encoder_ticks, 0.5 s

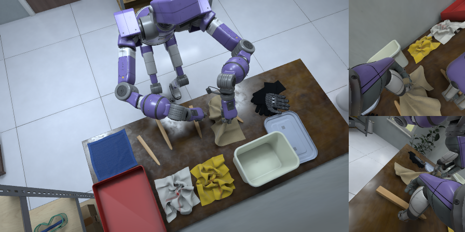R joints 109 24 -62 78 93 -76 -38, 579 4 50, 0 2 -100, 6 100 2, 57, tips 15 11 124, 23 82 125, 6 84 125, -10 40 67. L joints 114 34 -61 92 51 -89 48, 649 131 117, -1 0 -100, -100 0 1, 0, tips 16 -42 122, 23 -56 125, 6 -54 124, -10 -43 56. Torso joints 264. Base. Camera 943 -234 1200, -33 11 -94, 33 94 0
3284,2317,1338,2941,3104,1188,1611,57,15,11,124,23,82,125,6,84,125,-10,40,67,3345,2431,1358,3094,2631,1036,2593,0,16,-42,122,23,-56,125,6,-54,124,-10,-43,56,264,0,0,2048

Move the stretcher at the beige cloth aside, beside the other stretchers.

3249,2302,1327,2927,3078,1220,1594,40,15,21,124,23,74,125,6,74,125,-10,40,66,3345,2431,1358,3094,2631,1036,2593,0,17,-50,119,22,-50,123,6,-52,122,-10,-43,56,264,0,0,2048
